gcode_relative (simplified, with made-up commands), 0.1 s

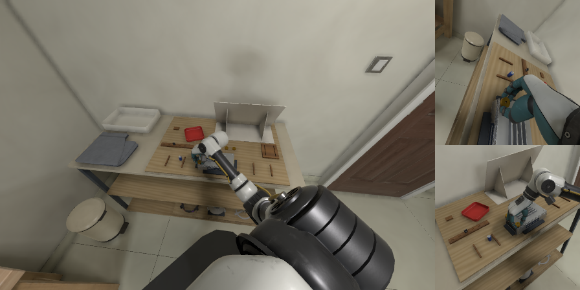R 500 -292 80, 0 -1 -100, 90 43 0, 16, tips 14 32 124, 24 63 126, 6 63 125, -10 41 56, -22 42 51. Base. Head -39 45. Camera 57 -56 719, 54 -44 -72, -63 -78 0

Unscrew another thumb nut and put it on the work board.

G91 G1 X0.3 Y-0.2 Z-0.1 A0.1 B-0.1 C10.9 S0.3
M100 (thumb) 0.8 3.3 -1.0
M100 (index) 0.1 -1.0 -0.5
M100 (middle) -0.2 -0.9 -0.4
